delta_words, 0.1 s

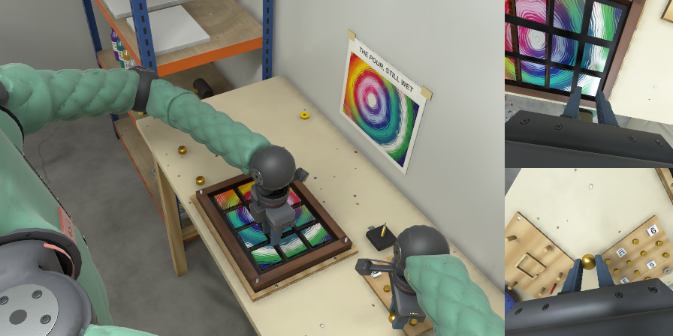R 275 917 526, -1 100 0, 4 0 100, 24. L 36 924 734, 0 100 0, 47 0 -88, 27. Base. Camera 1029, -1 70 72, 100 1 0

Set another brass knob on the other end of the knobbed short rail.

R right 0 close 24 L left 34 up 5 away 53 tipaway 0 open 11
